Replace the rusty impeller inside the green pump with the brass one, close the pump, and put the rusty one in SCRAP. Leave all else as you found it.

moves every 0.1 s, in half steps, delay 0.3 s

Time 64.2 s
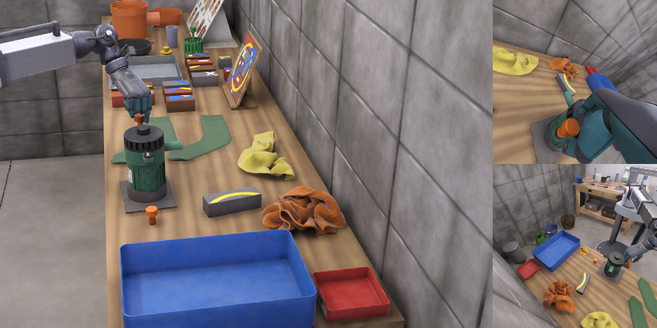C527 R426693697500600501572501431018t516522622i515575623m506535586r491532578l482532570e384643693

R501498498497564503500
R501498498497524503500
hold
hold
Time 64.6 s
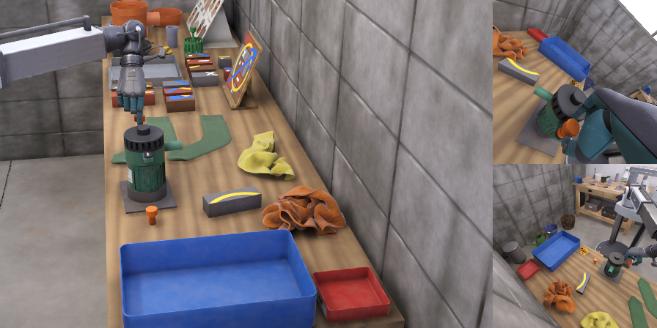C527 R426693697501600501504501400019t516522622i515575623m507536587r491532578l482532570e401643707

Rt500501500
Rt500504500i500497500
Rt500508500i500493500
Rt499506501i500490500
Rt499499500i500495500
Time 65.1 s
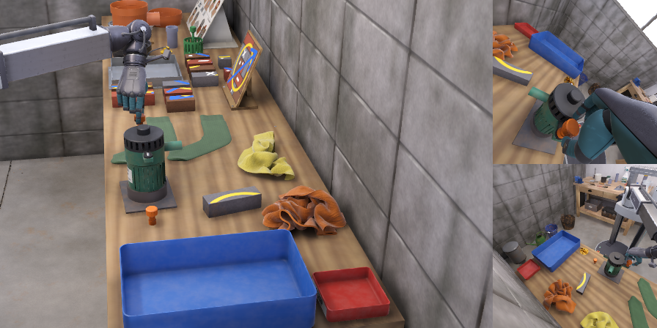C527 R426693697500600500500500400018t516522622i515575623m507537587r491532578l482532570e404644708

R500500497500496500500t500504499i500499500m500499499r500499499l501500500
R501500498502476501500t501512496i502492498m500498496r500499496l501500497
R501500498502450501500t502519493i503485496l501499496
R500500497501420498500t501517494m500498496r500499496l502499496
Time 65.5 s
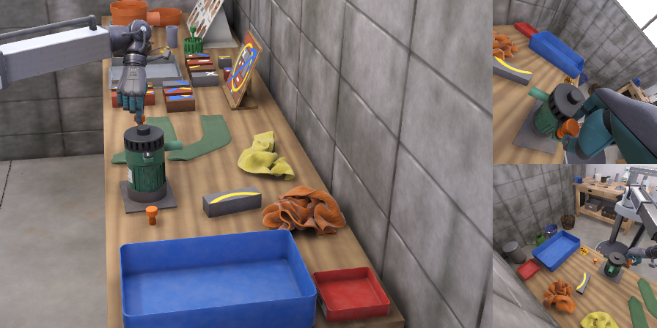C527 R426693697500600500500500400012t515525622i515568623m507537587r491532578l482532570e404644708

R500500497501400498500t501519494i502482496m500498496r500499496l502499496
R501500496501390498500m500498496r500499496l501500496
R501500496503390500500m500499496r500499496l501499496
R501500496503390500500m500499496r500499496l501499496
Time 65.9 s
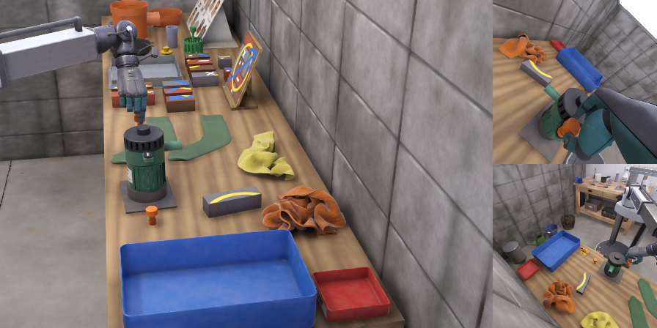C527 R426693698500600500543500410008t516528621i516568622m507534583r491531575l483531565e395644705

R503500497503388500500t500518494m500499496r500499496
R500500497503388500500m500499496r500499496l500500498
R500500497503390500500m500499496r500499496
R503500497503388500500
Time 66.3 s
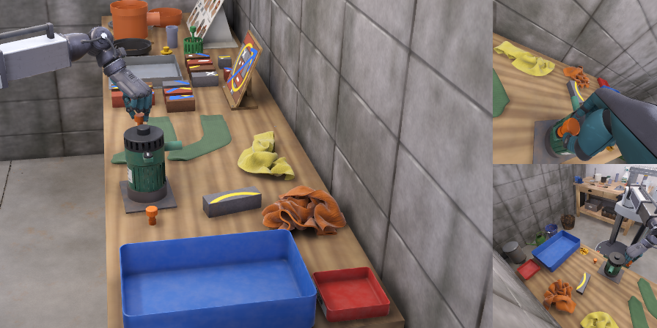C527 R426693698499600500595501470007t517529621i515568623m507533578r492529570l484530560e381643688

R503500497503388500500t499516494i503480495m500500497r500500496l500501499
R503500497504390501500
R501500498504390501500
R501498498504388501500t500517494m500501498r500500497
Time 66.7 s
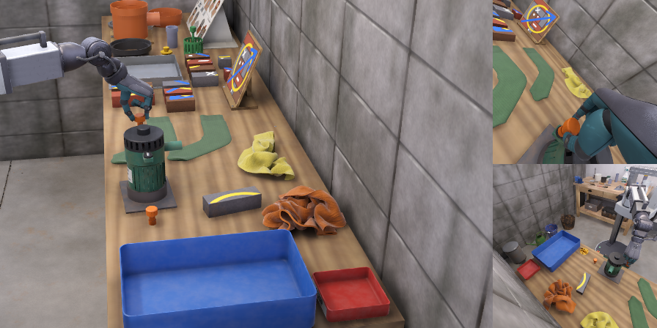C527 R426693697500600498587501550006t516529621i515568623m507532573r492528567l483530558e382643669

R503498497503388503500
R503498497503388503500
R503498497503394503500
R503498497502434504500
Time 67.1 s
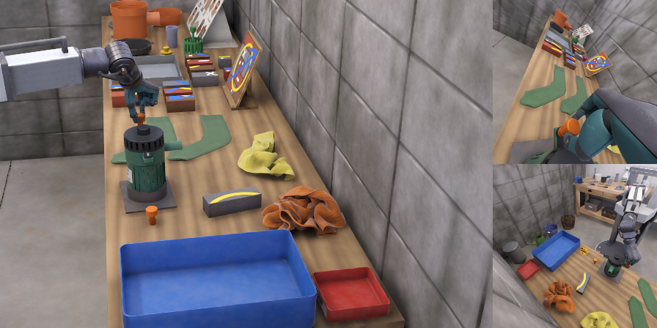C527 R426693697501600499524501597007t515528621i515567623m507532571r492528565l483531557e398643659

R501498498500476503500
R501498498
Rt500512497i502488498m500500499l501500500
Rt500507498i501493499
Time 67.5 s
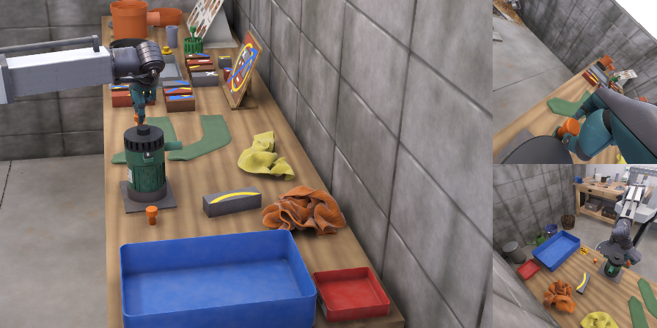C527 R426693697501600500465500594007t516528621i515567623m507533570r492528564l483531557e416644662

Rt500502500i500498500m500499500r500500499l500500501
Rt500500499i500499500m500500501r500500501l500500501
Rt500500499i500500499r500500501
R501500498500504500500t500500499m500501500r500500499
R501500498500524500500t500499500i500501500r500500499
R500500497499550502500t500498500i500503499
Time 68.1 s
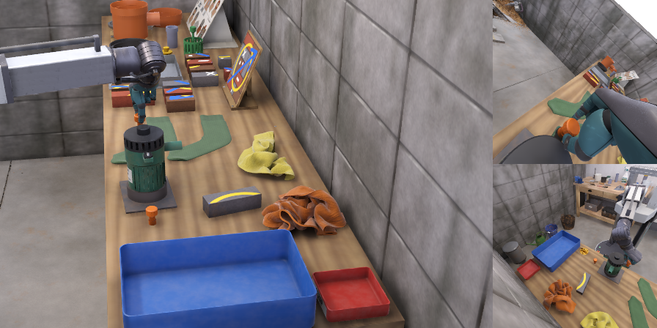C527 R426693697500600500465500594009t516526622i515569623m507532570r492528565l483531557e417643662

R500498497499580502500t500497500
R501498498500600500500t500498500i500503500
R500500497501608498500t500497500m500500503r499501505l500500502
R498500499500612497500m500500508r499501506l500500508
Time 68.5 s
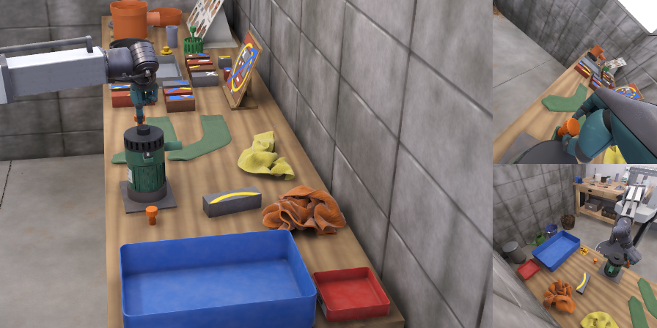C527 R426693697499600499490501599012t516525621i515570623m507533571r492528565l483531557e412644660

R500500497498612499500t500498501i500501500m500500510r500500506l500500506
R501498498498612499500m499502510r500502507l500501509
R501500498498612499500r500502506
R500500500497612497500m499503505l500501505
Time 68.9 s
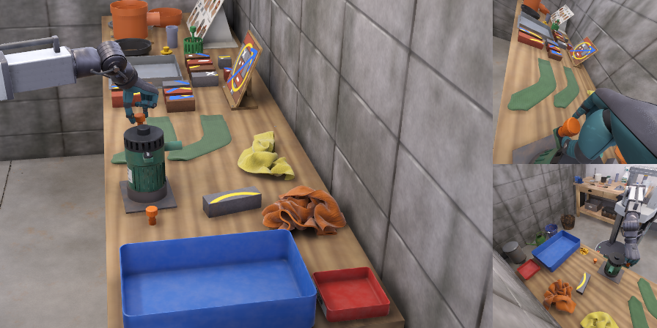C527 R426693697499600500564501577016t515522621i515573623m507533576r492529570l483530561e392644660

R503500500497612497500m500501503r500501502
R503498500497612497500m500501503l500501502
R501498498497612497500m500501502l500501502
R501498498496612499500l500501502
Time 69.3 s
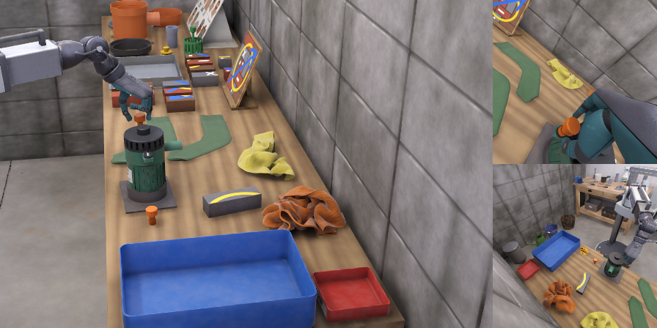C527 R426693697499600501600501506019t515521622i515574623m506535584r492531577l482531568e380643674

R501500498497612500500
R503500500497612500500
R501500498497612503500
R501498498497604503500
